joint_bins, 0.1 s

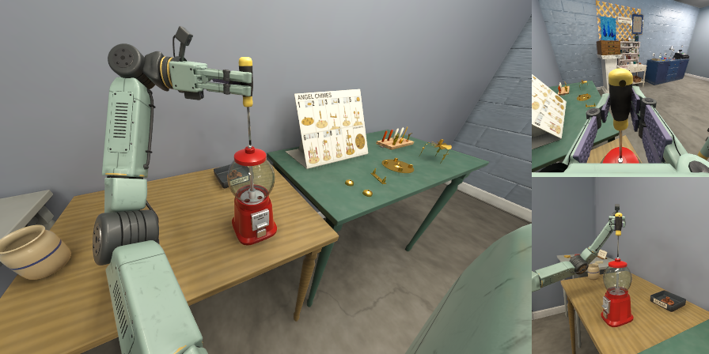R joints -12 91 29 66 40 94 37, 640 -260 478, -57 -81 -11, -82 58 -1, 31. Torso joints 617. Base. Camera 230 -49 521, 70 -46 -55, -55 -83 0

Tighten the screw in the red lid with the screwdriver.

120 126 130 142 135 115 119 40 128 128 128 128
